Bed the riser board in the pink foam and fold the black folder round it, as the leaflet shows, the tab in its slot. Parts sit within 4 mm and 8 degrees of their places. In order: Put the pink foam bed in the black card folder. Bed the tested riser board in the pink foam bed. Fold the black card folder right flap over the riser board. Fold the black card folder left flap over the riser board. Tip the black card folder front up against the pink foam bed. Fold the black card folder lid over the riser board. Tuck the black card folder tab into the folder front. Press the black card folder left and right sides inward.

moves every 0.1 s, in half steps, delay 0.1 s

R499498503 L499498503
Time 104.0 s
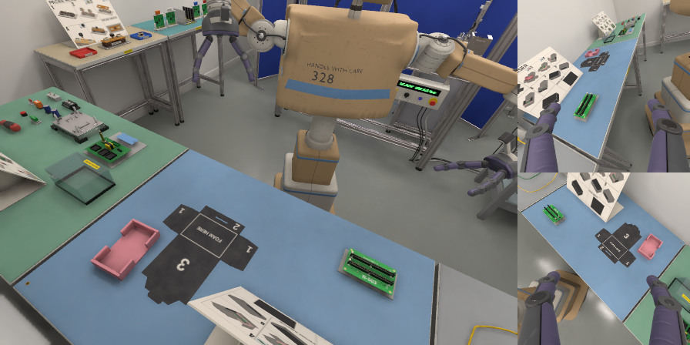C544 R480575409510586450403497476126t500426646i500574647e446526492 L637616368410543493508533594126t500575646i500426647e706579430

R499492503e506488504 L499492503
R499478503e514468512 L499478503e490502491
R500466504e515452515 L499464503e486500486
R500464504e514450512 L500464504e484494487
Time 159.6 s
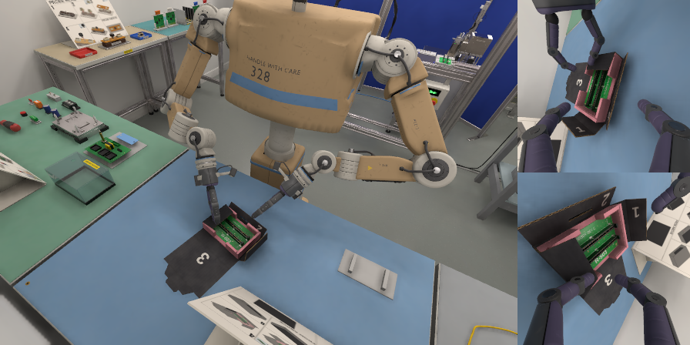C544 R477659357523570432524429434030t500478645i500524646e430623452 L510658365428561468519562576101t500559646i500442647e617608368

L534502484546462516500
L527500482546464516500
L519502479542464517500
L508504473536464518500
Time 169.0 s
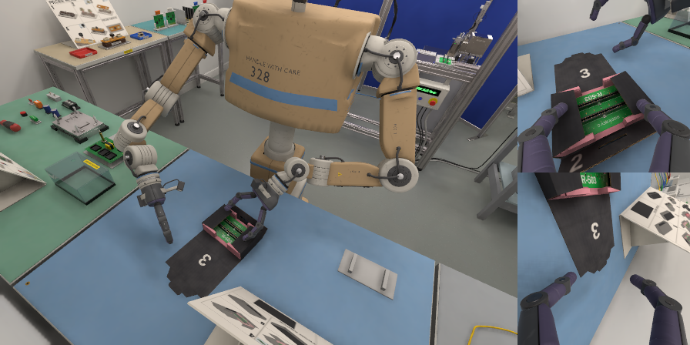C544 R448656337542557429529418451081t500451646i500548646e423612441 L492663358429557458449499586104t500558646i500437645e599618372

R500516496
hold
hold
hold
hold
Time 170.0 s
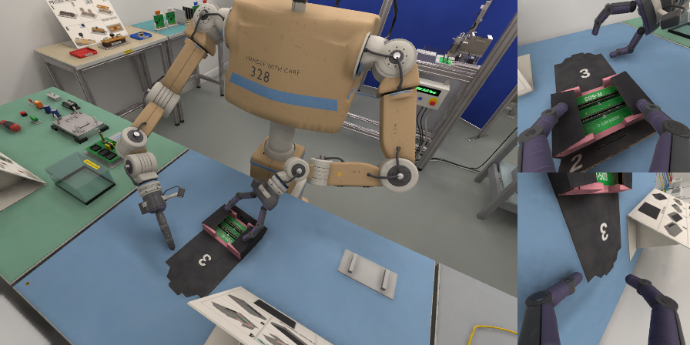C544 R449662336544557430530418452061t500462646i500539647e425611438 L492663358429557458449499586104t500558646i500437645e599618372

R506516508500492500500t500508500i500492500
R506512504t500507498i500490498
R506506498501498502500t500515496i500477493
R510502494t500521492i500466486
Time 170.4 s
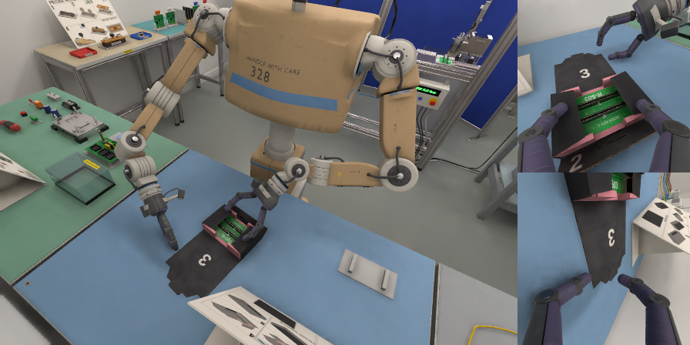C544 R450666338548557433533418454037t500474645i500528646e425610436 L492663358429557458449499586104t500558646i500437645e599618372

R513498490t500518494i500473490
R512498493t500490504i500513506
R511496495499500498500t500485506i500522509
R506494500493500494500
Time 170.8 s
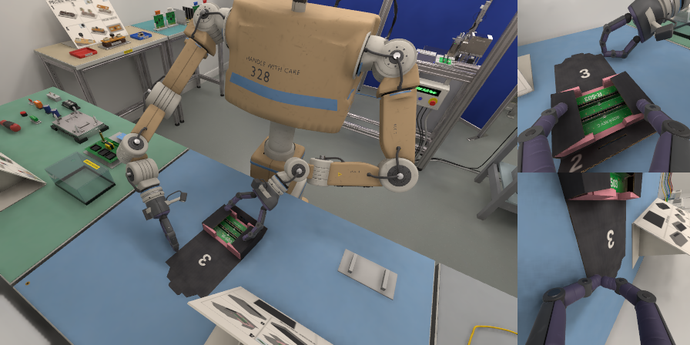C544 R452666336547557433534418454000t500489641i500504639e427609434 L492663358429557458449499586104t500558646i500437645e599618372

R501492502487500490500
R496494506483500485500t500497501
R496494506482500482500
R497492508479498481500t500499500
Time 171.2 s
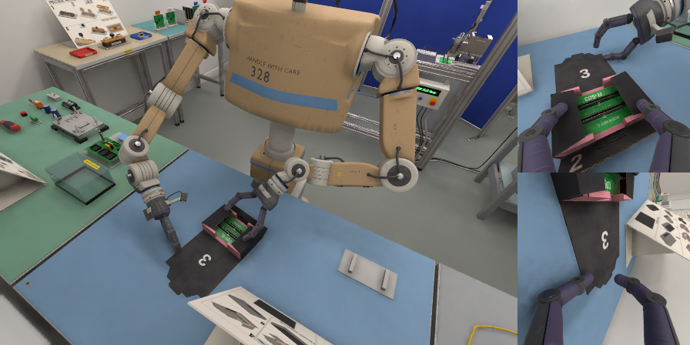C544 R453665336551548429528412460032t500476646i500524646e427610435 L492663358429557458449499586104t500558646i500437645e599618372

R498494510477498481500
R499494509478500483500
R501494508479500485500t500498500
R502498506485498491500
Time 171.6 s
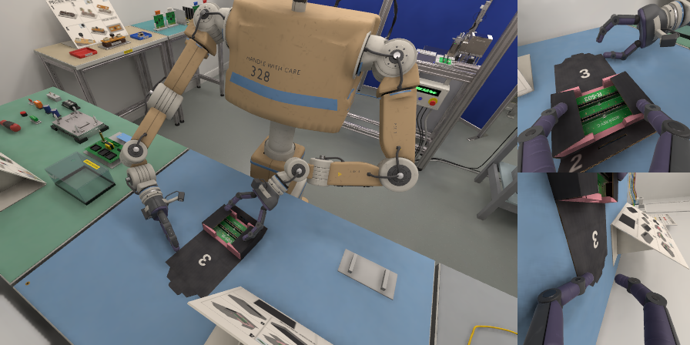C544 R452663337556531423517405474031t500476646i500524646e428610435 L492663358429557458449499586104t500558646i500437645e599618372

Rt500497500
hold
R504502505497500497500
Rt500496500
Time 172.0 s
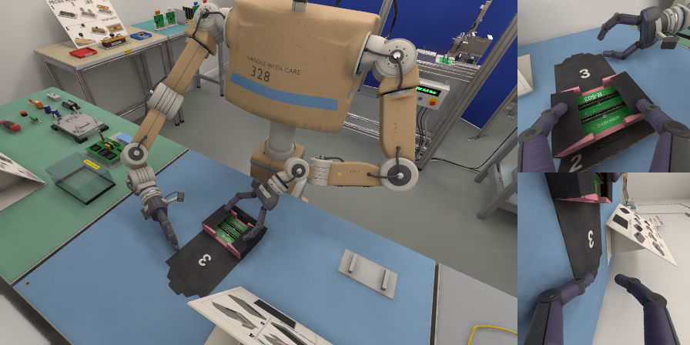C544 R451662337558525422514403479031t500477646i500524646e429609433 L492663358429557458449499586104t500558646i500437645e599618372

hold
hold
R503506503509502507500t500496500
R499506503520504518500
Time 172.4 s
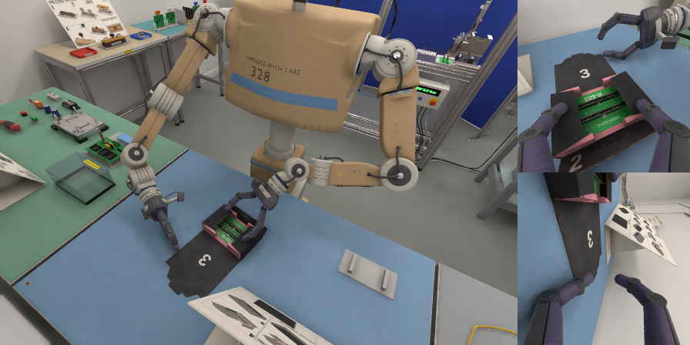C544 R451662337558525422514403479032t500476646i500524646e429609433 L492663358429557458449499586104t500558646i500437645e599618372

R495504504526504522500t500496501
R493500503526504520500
R494498500526504520500t500501500
R496502500523504519500t500503500
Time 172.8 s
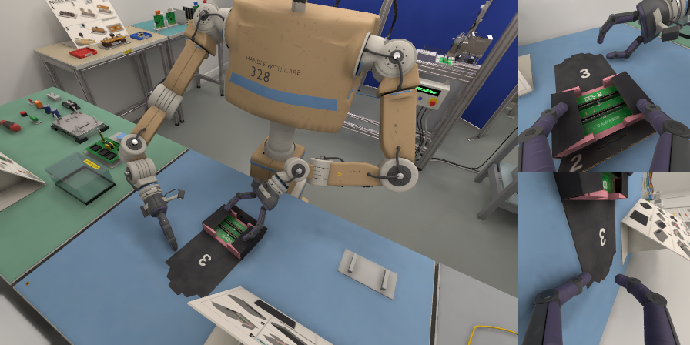C544 R450664337550548428527412460036t500472647i500524646e427612438 L492663358429557458449499586104t500558646i500437645e599618372

R499506498
R501510497504500505500t500502500
R505508496
R510500494
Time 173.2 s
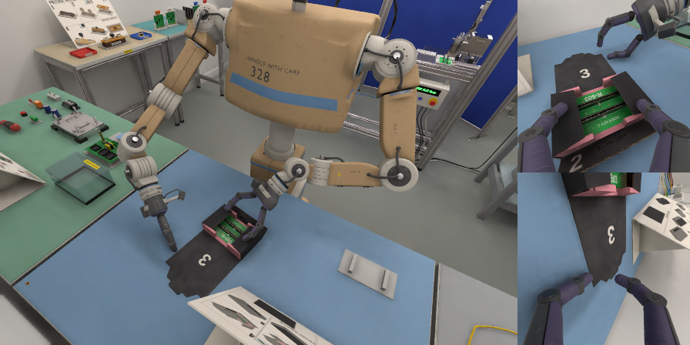C544 R450666336545557432532418453032t500475646i500524646e427611436 L492663358429557458449499586104t500558646i500437645e599618372

R512498493
R512498493
Rt500499500
Rt500499500
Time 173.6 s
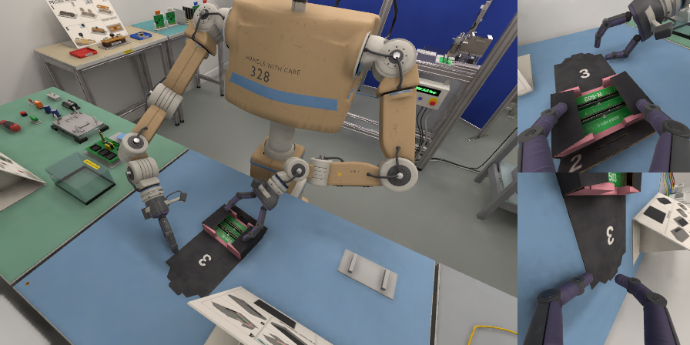C544 R451666335545558432532418452033t500475646i500524646e428610435 L492663358429557458449499586104t500557646i500437645e599618372

hold
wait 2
R509498496t500500501
R511498495497500499500
R512494497494500496500
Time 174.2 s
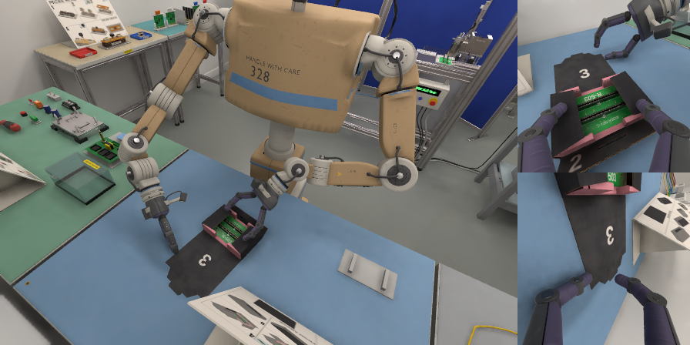C544 R451666335545558432533419452034t500474646i500524646e428610435 L492663358429557458449499586104t500557646i500437645e599618372

R511492500490500496500
R509490501486498493500
R508488503485498489500t500503500
R508488503482498488500
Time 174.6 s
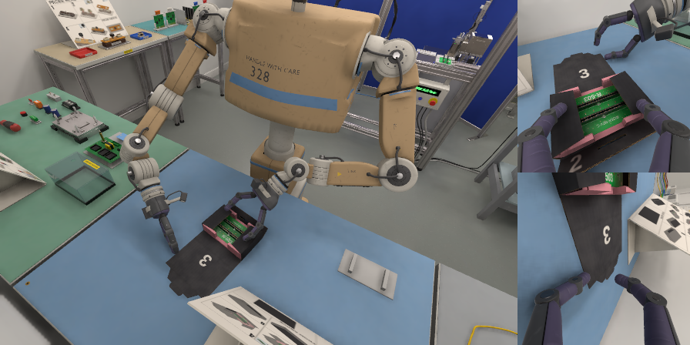C544 R451664335547552428530415458037t500471647i500524646e428612437 L492663358429557458448499586105t500557646i500436645e599618372

R509486505479498487500t500506499
Rt500507499
R509494501493500494500
Rt500507499
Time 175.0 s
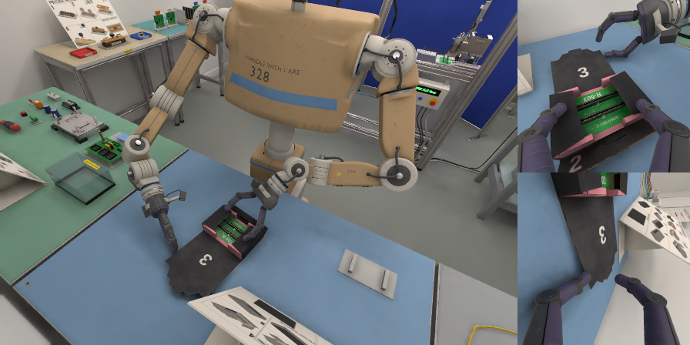C544 R451663336550542424526409466035t500472647i500524646e428614440 L492663358429557458448499586105t500557646i500436645e599618372

hold
Rt500507498
R512490502489498494500
R511484506476496490500
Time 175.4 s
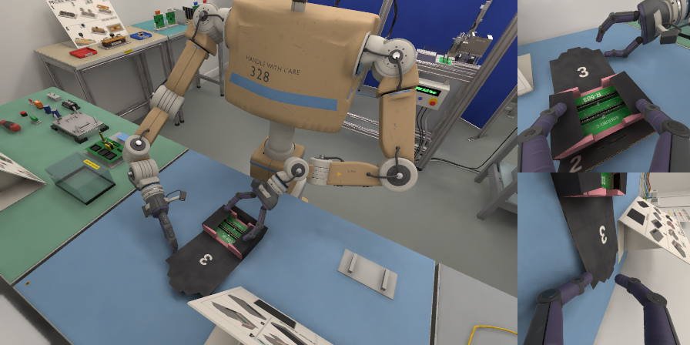C544 R451662336550541423525409468032t500476646i500524646e428614440 L492663358429557458448499585105t500557646i500436645e599619372

R510480509472496490500
R513474510472496494500t500503499
R518470512473496498500t500502500
R521468513473498503500t500501500
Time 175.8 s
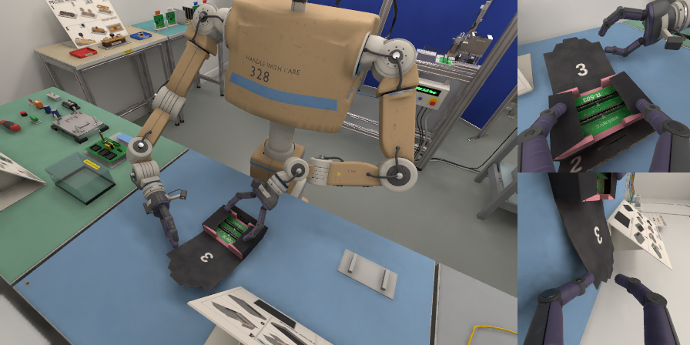C544 R452658338553524419522404486030t500477645i500524646e428617443 L492663358429557458448499585105t500557646i500436644e599619372

R524468516476498510500
R527466517478500516500t500501500
R532468519483502522500t500500501
R537468521485504526500
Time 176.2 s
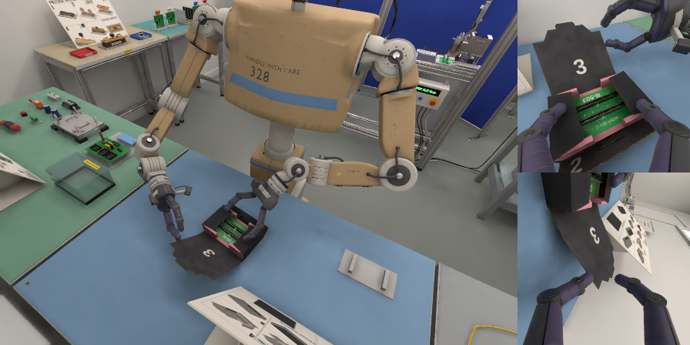C544 R455652341551517416532405500032t500476645i500524646e429622451 L492663358429557458448499586106t500557646i500435644e599619372

R540470524486508530500
R528474525489512531500t500493500i500506500
R502484525500510520500t500481500i500518501
R475498517512508508500t500476500i500523501
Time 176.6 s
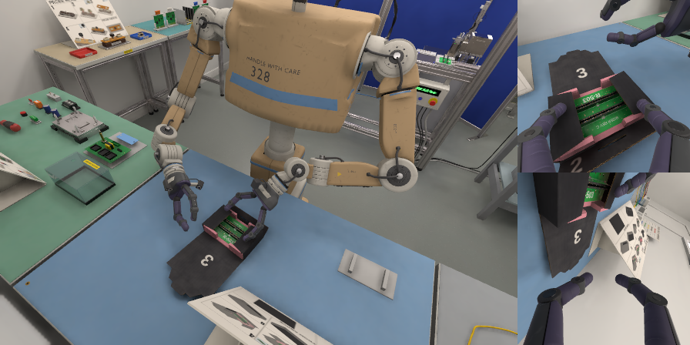C544 R461647346541521411552415504037t500473646i500527646e432627463 L492663358429557458448499586106t500558646i500436644e599619372

R465506499525506498500i500519500
R469508483535504490500
R476510469541504483500
R479510461544502480500
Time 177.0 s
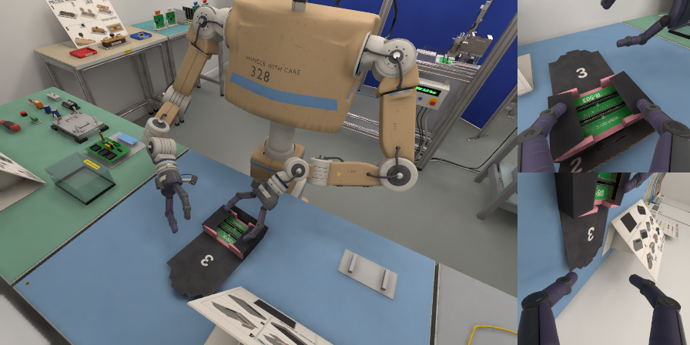C544 R454649345539537416549414485079t500452646i500547647e428624461 L492663358429557458448499586106t500558646i500436644e599618372

R482510458545500479500t500499500
R484512461544500480500
R488518470532502484500
R493524477518504492500
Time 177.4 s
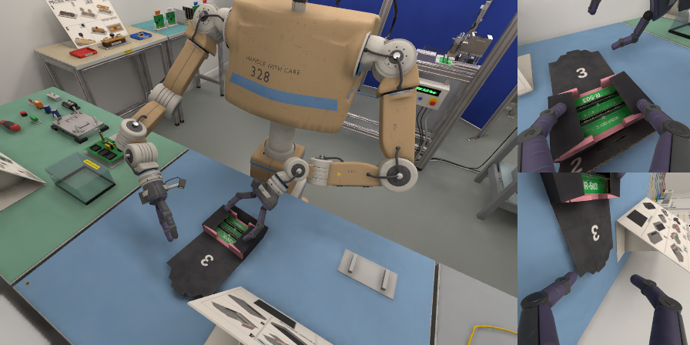C544 R450653337545554429534416458081t500451646i500548647e425614442 L492663358429557458448499586106t500558646i500436644e599619372

R498528484
R500528489503502501500
R500518496
hold
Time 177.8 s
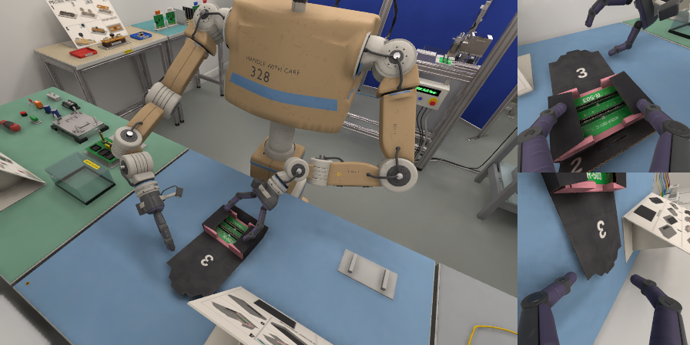C544 R450659333546557432532418453081t500451646i500548647e427609434 L492663358429557458448499586106t500558646i500436644e599619372

hold
hold
hold
R503502481503508503500
R507506465509514505500
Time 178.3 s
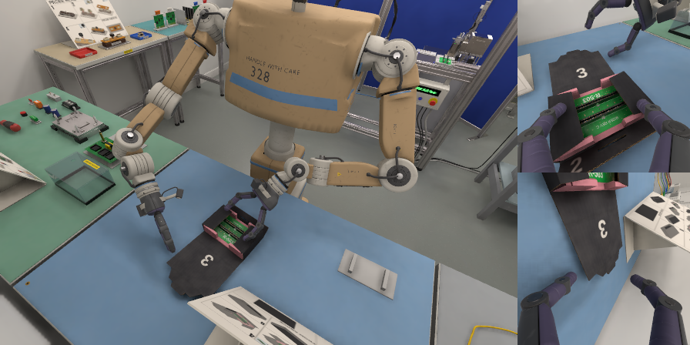C544 R450660333545558431532418452081t500451646i500548647e427609434 L492663358429557458448499586106t500558646i500436644e599619372

R511504469
R511500485500504500500
R509498496495502498500
R507496501490500496500
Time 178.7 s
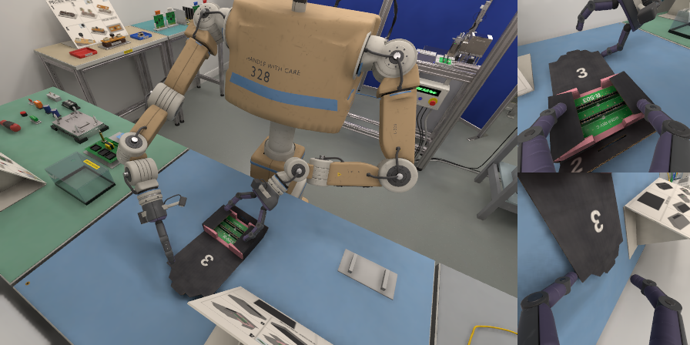C544 R451661327540560431530420448080t500452646i500548647e431607429 L492663358429557458448499586106t500558646i500436644e599619372

R503492507483498490500
R503486512477498486500
R504480514473498483500
R504478514474498485500
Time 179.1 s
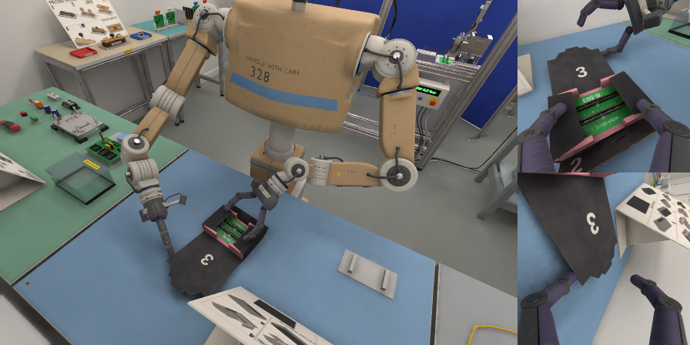C544 R452659329545547424524412459082t500450646i500548647e431611433 L492663358429557458448499586106t500558646i500436644e599619372

R507476512484498492500
R516472506495496498500
R522472502509496505500
R525470498520496511500t500501500
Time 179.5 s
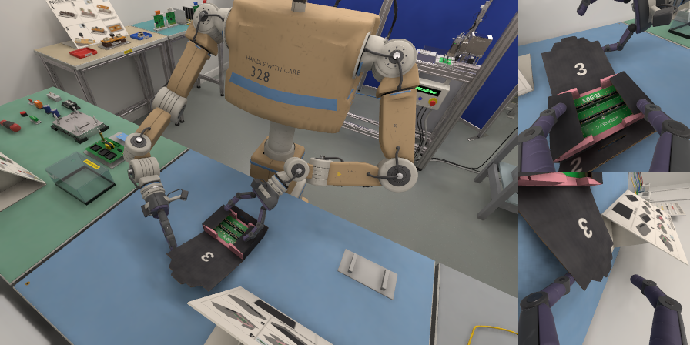C544 R454654330548539421521408467082t500450646i500548647e430615438 L492663358429557458448499586106t500558646i500436644e599619372

R526470500523494514500
R525472503521494515500t500502499
R517480504513496510500
hold
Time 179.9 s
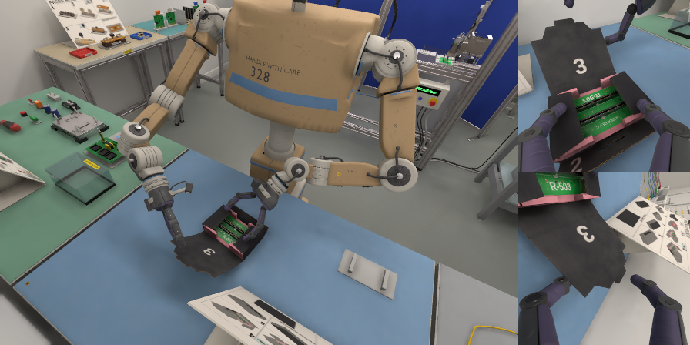C544 R459649330546555430531416455082t500450646i500548647e429611434 L492663358429557458448499586106t500558646i500436644e599619372

R503496501502500499500t500502500
hold
hold
R507476512505498496500t500502501
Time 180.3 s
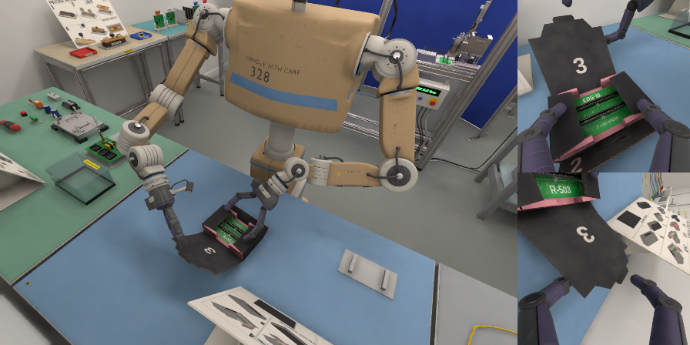C544 R459648330546556431531417454081t500451645i500548647e429610433 L492663358429557458448499586106t500558646i500436644e599619372

R514454522511498491500
R516448528518506482500
R516454532523516473500
R515464535534526462500
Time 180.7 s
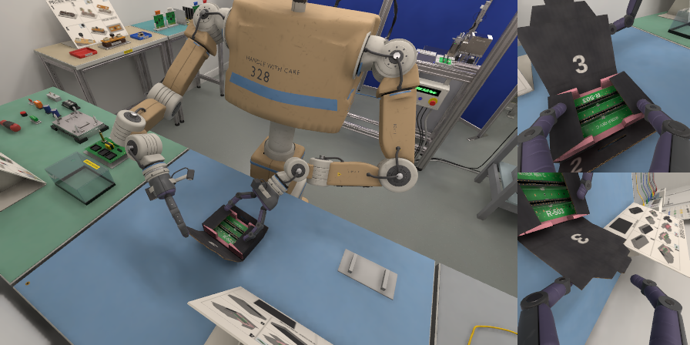C544 R462640335550557435521419445080t500452646i500548647e428609433 L492663358429557458448499586106t500558646i500436644e599619372

R513476536544536454500
R511494537552544448500e490500508
R512506540558550448500t500499500e469492515
R512518540560552451500t500499500e469490515
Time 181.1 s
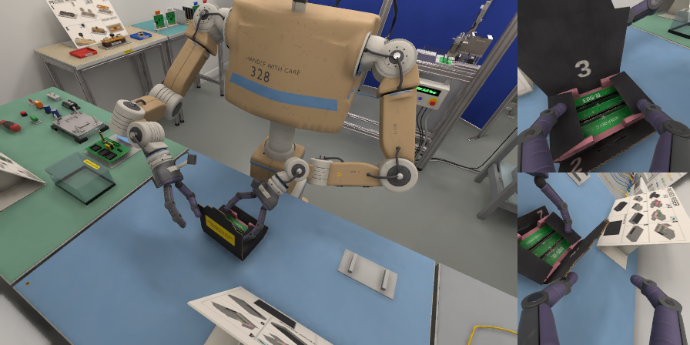C544 R464637343552560439477442422079t500453646i500548647e428611435 L492663358429557458449499586106t500558646i500436644e599618372

R517530541561556453500e479496513
R525536533560558456500t500499500e493502509
R533540527555558460500e514512503
R544534512543546469500t500498500
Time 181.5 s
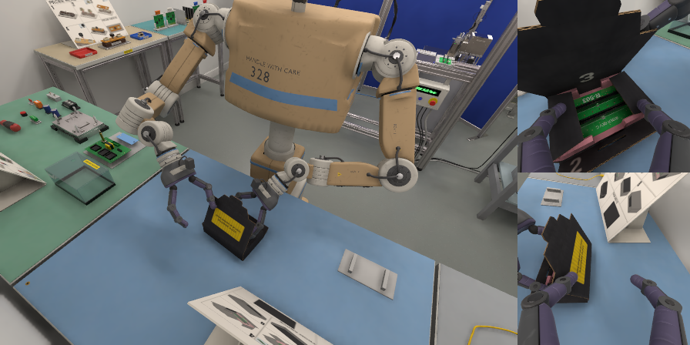C544 R468644350550568446432492427079t500453646i500548647e424610438 L492663358429557458449499586107t500559646i500436644e599619372

R552528500529530477500t500502500i500496500
R558522484519496483500t500505500i500491500
R561516470511464485500t500513499i500478498e527442419
R541506474506466489500t500521497i500468494e516436428
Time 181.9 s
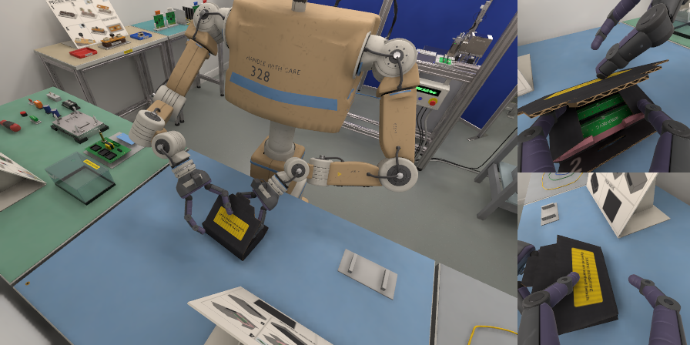C544 R480650349557569455427518435070t500457646i500543647e431611434 L492663358429557458449499586107t500559646i500436645e599618372

R513500490500486496500t500496500i500504500e506468467
Rt500488501
Rt500480501
R499498503500500500500t500486500
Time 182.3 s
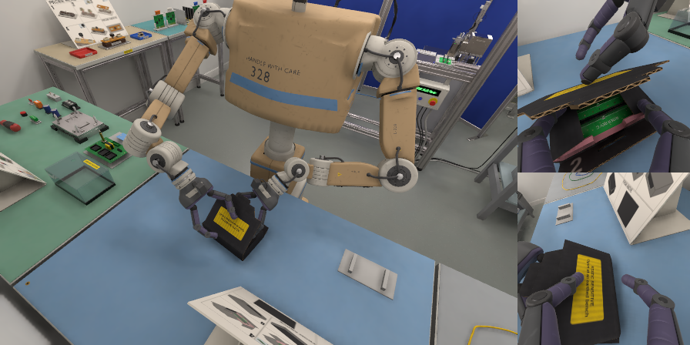C544 R483651346564567463435522427063t500459646i500538646e433603425 L492663358429557458449500586107t500559646i500436645e599618372

hold
hold
Rt500498500i500501500
Rt500499500
Rt500501500 L506512504
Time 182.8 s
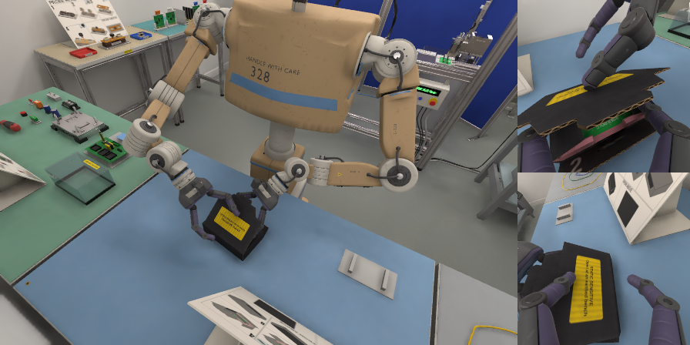C544 R483651346564567463435522427077t500450646i500544646e433603425 L492663358429557458449500586107t500559646i500436645e599618372

Rt500502500 L509498505
Rt500503500 L511488511500496496500e500496496
Rt500503500 L511480517499488498500i500505501e488504503
Rt500503500 L520482526500488500500i500503501e493508509
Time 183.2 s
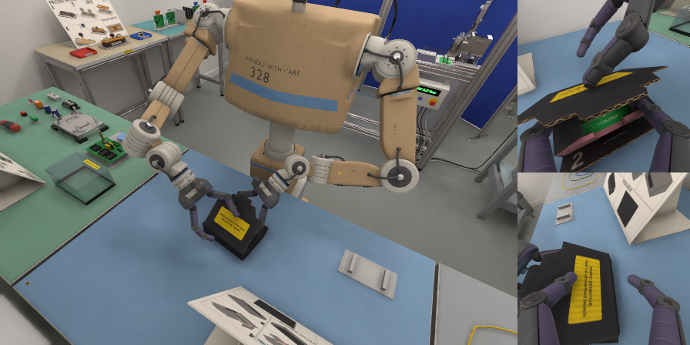C544 R483651346564567463435522427076t500452646i500544646e432603425 L493661359431559457447500585102t500559646i500440646e599618372

Rt500503500 L532490534t500501500i500500501e507508512
R502500504 L538496538500498500500e513508516
R504502505t500502500 L538498540i500499500e513512521
R505504507 L539498542e513516525
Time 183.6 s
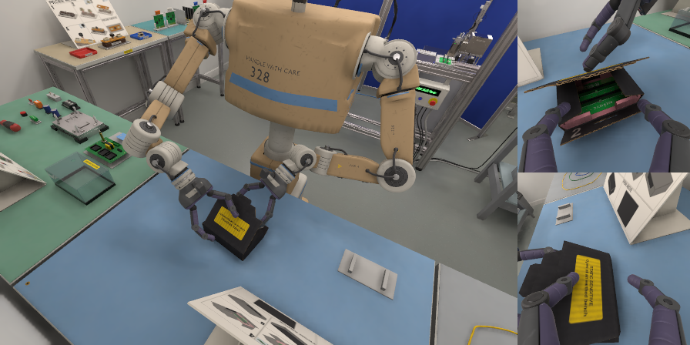C544 R483651346564567463435522427072t500455646i500544646e432603425 L500660366433559455444500583102t500559646i500441647e600620374

R506508508 L540500544t500497500i500501499e512520534
R507512512 L539502542500496500500t500487500i500511500e512522538
R508516514 L536502539501494502500t500488500i500512500
R507520512 L527500523504486505500t500491500i500512500
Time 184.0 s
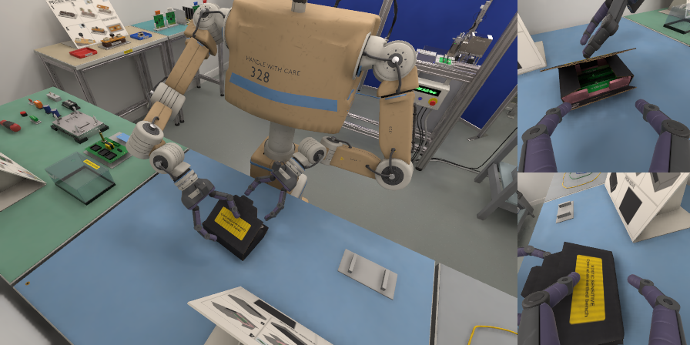C544 R485654348564567463435522427071t500456646i500544646e433605426 L509660375434559454443499582090t500552646i500446647e604624381

R506520510t500499500 L515498505509476507500t500496500i500512500e498526553
R506522510 L507498495515472509500t500497500i500510500e492528560
R506522508 L504500490515470509500t500496500i500505500e488526559
R505520507t500499501 L506498489515468509500t500493500i500504500e485522558
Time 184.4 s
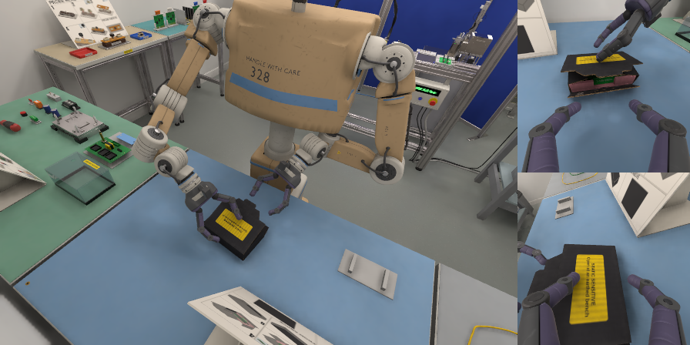C544 R486659350564567463435522427072t500456646i500544646e434608428 L512660375438560449431489571070t500546646i500459647e604629392

R503516507 L506498489515470509500t500500501i500506499e482518555
R502514506 L504498490512476508500t500499500i500501500e484514544
R502512504t500499500 L499496492507486506500t500495499i500507499e489508526
R503510501 L498494496503492503500t500499499i500498500e495502513
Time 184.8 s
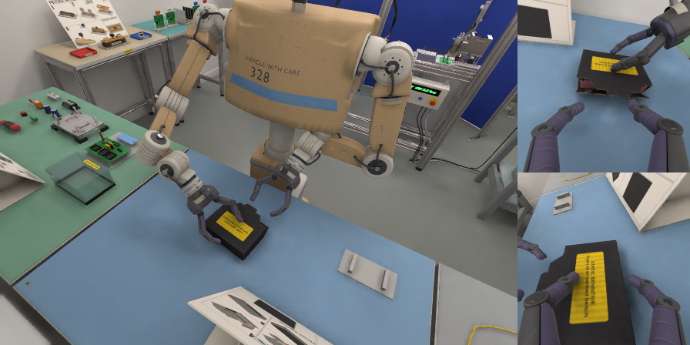C544 R486662350564567463435522427072t500455647i500544646e434609429 L513660372445562444420478555063t500543646i500463646e602633403

R503510503 Lt500497500
R504508505 L501498502
R502506506
R502506506
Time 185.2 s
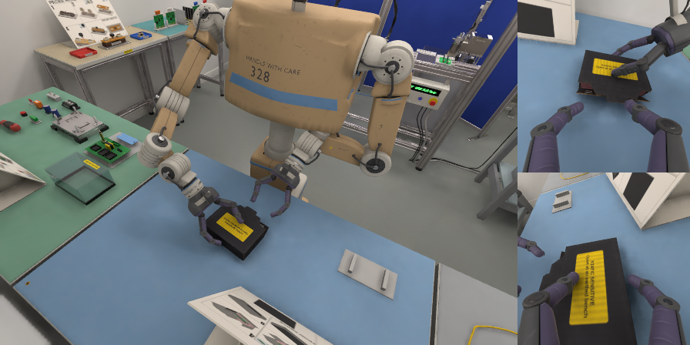C544 R487664351564567463435522427073t500455646i500544646e435609429 L513660372446562443418477553061t500539646i500462646e601633405

hold
hold
R500506506492504508500 L495504493503494503500e491504510
R501506508488508512500 L488510488505488502500e480508526
R502506510489506511500t500501500 L490516491501490497500e480508526
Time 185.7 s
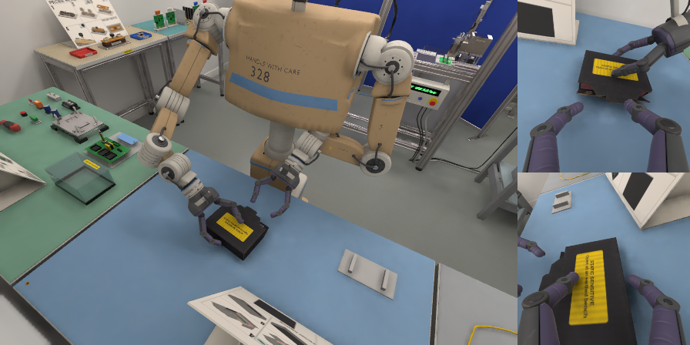C544 R487664351563567461434521428074t500454646i500544646e435611430 L512661371446562443418476552061t500539646i500462646e600633406

L496520495495498493500e488504518
Rt500501500 L497520499492502490500e492504516
L498518501490504487500e488504522
L499514503488506486500e488502529
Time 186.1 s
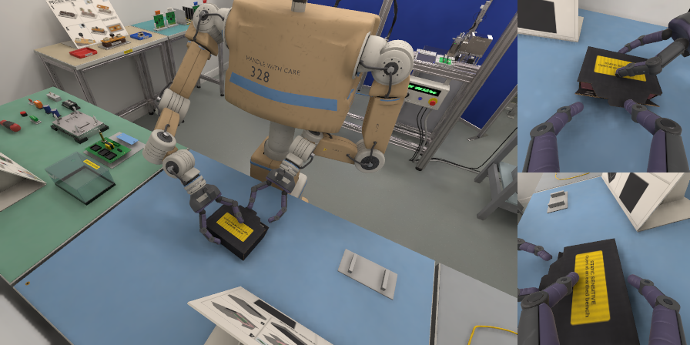C544 R487664351561567457432516429073t500455646i500544646e434614434 L510665369451563440415480549061t500539646i500462646e597635411

L499514503485506485500e486504534
L498512501485502485500e477502538
Rt500501501 L497510497485500485500e470502538
L495508493488496488500e465500536
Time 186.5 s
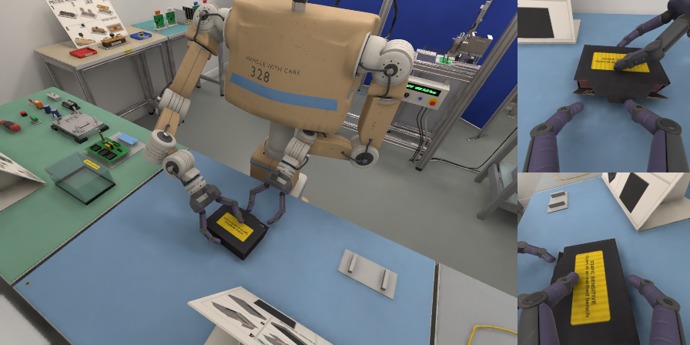C544 R487664351561567457432516429073t500455646i500544646e434614434 L510668369455562435416494553061t500539646i500462646e594635418

Rt500501501 L494506490494492490500e460498530
L494500490498488494500t500501500e459496526
L494496492501486497500e461496525
L495496493503488501500e465496521
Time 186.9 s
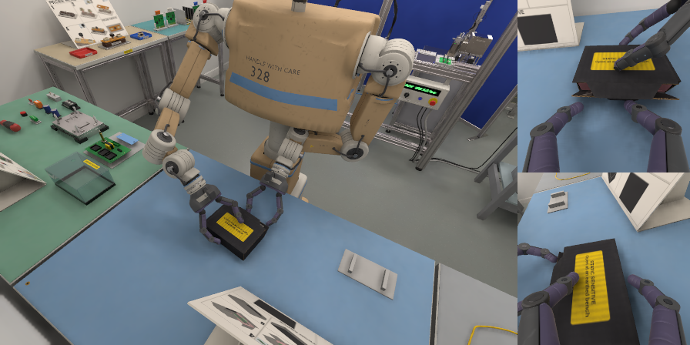C544 R486664351561567457432516429073t500454646i500544646e434613434 L509669368463561430413503549061t500539646i500462646e587635425

Rt500502500 L496496495503490501500e475496517
L498496494503492501500t500501501
L498496494501496502500e492496512
L504496498497514503500
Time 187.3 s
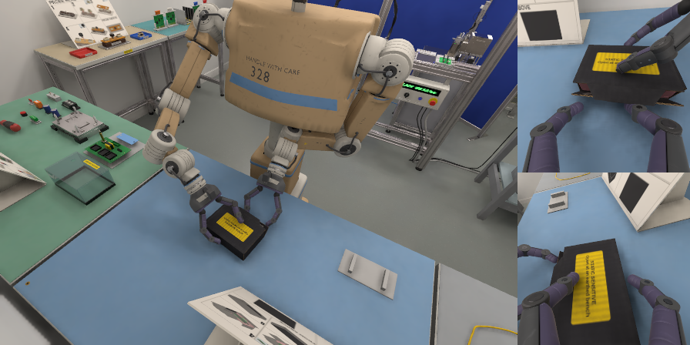C544 R487664351561567457432516429072t500455646i500544646e434613434 L508669367467563429410503544061t500539646i500462646e582634429

Rt500501501 L509496505493530505500
L515494509500536511500
L515490511510536520500
R502512506498500505500 L512484504519530531500
